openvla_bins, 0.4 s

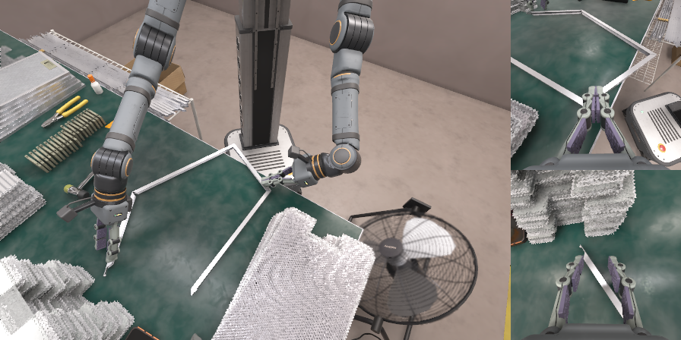R -369 194 640, -25 91 33, -77 -40 50, 44. L 36 34 759, -83 27 49, 6 -83 56, 0. Camera 1436, 1 -56 -83

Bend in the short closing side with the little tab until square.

156 127 129 128 117 111 106 128 128 128 128 128 128 0
